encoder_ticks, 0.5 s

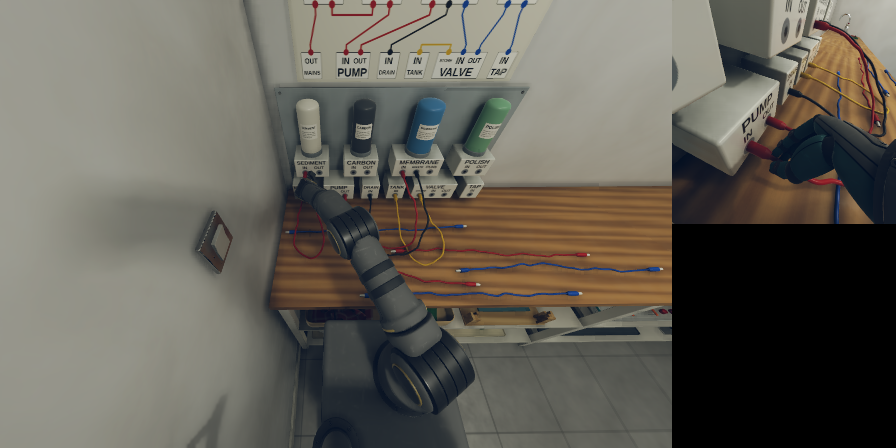R joints -31 65 -6 55 140 -58 -27, 637 172 879, 52 14 -84, 0 -99 -17, 3, tips 11 30 104, 18 46 105, 5 46 105. Torso joints 574. Base. Head 0 52. Camera 9 159 1540, 62 0 -79, 0 -100 0
1700,2790,1985,2678,3640,1393,1744,3,11,30,104,18,46,105,5,46,105,574,0,0,2048,2047,2641

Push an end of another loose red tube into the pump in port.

1692,2764,1980,2728,3626,1420,1768,8,13,27,104,20,53,105,5,53,105,574,0,0,2048,2047,2641
